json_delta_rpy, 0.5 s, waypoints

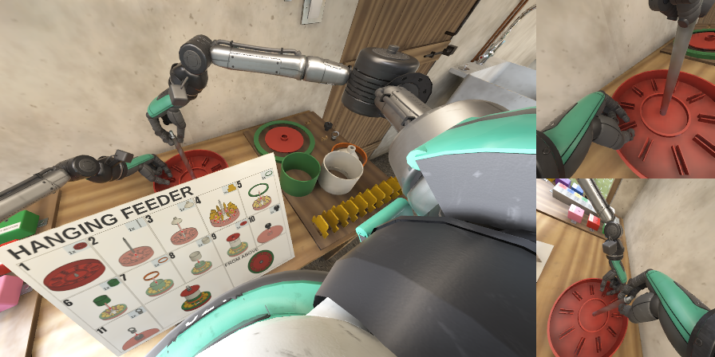R 528 -34 194, 1 2 -100, 51 86 2, 5, tips 14 40 124, 24 60 126, 6 59 124, -10 40 61, -21 40 55. L 568 46 28, -22 -36 -91, -87 48 2, 5, tips 15 -32 124, 15 -61 125, 6 -44 74, -10 -40 66, -22 -39 60. Base. Head -31 50. Camera 88 -41 518, 50 -33 -80, -52 -85 3

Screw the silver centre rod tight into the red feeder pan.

{"right": {"position": {"x": -0.8, "y": 4.5, "z": 1.5}, "rotation": {"roll": 0.6, "pitch": 0.2, "yaw": -53.6}, "grip": 0.00, "thumb": {"thumb_x": 4.8, "thumb_y": 21.5, "thumb_z": -9.2}, "index": {"index_x": -2.6, "index_y": -11.8, "index_z": -5.2}, "middle": {"middle_x": 0.0, "middle_y": -6.1, "middle_z": -3.2}, "ring": {"ring_x": 0.0, "ring_y": 1.0, "ring_z": -3.7}, "little": {"little_x": -0.1, "little_y": 0.0, "little_z": -2.6}}, "left": {"position": {"x": 0.2, "y": 0.2, "z": -0.3}, "thumb": {"thumb_x": -0.2, "thumb_y": -0.2, "thumb_z": 0.1}, "index": {"index_x": -0.7, "index_y": -0.4, "index_z": 0.0}, "middle": {"middle_x": -0.1, "middle_y": 0.1, "middle_z": -0.2}, "ring": {"ring_x": 0.4, "ring_y": -0.1, "ring_z": -0.3}, "little": {"little_x": 0.2, "little_y": 0.0, "little_z": 0.0}}, "base": {"forward": 0.1, "left": 0.1, "turn_left": 0.0}}
